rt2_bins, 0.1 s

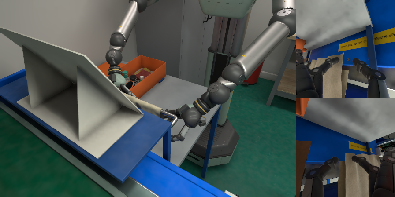R 836 -152 158, 58 51 -64, -66 75 0, 34, tips 0 -28 145, 23 99 132, 0 24 146, -23 99 132. L 840 105 148, 58 -50 -64, 65 76 0, 33, tips 0 28 145, 23 -102 129, 0 -24 146, -23 -98 133. Base. Camera 1274 372 711, -62 -49 -61, -59 80 -5

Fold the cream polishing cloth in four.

0 129 131 127 128 128 128 198 128 132 127 128 128 128 128 123 127 128 127 129 129 125 128 128 128 128 188 128 128 128 128 128 128 128 128 128 128 128 128 128 128 128
